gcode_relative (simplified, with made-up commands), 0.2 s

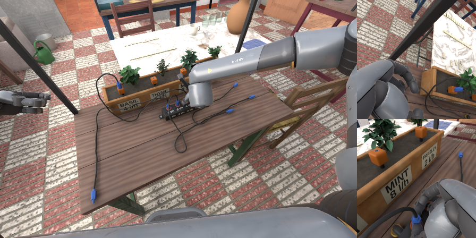R 589 -88 840, 35 48 -80, 61 -77 -19, 1, tips 16 33 108, 25 57 109, 6 45 63, -14 42 56. L 467 350 1007, 17 -91 -37, -71 -38 60, 13, tips 17 -26 108, 26 -67 108, 6 -44 75, -13 -40 66. Base. Camera 124 -7 1330, 59 -6 -80, -10 -100 0

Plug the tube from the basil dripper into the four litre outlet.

T1 G91 G1 X0.0 Y0.0 Z0.0 A0.0 B0.0 C0.0 S0.2
T1 M100 (thumb) -3.6 -16.3 8.3
T1 M100 (index) 1.0 14.2 9.4
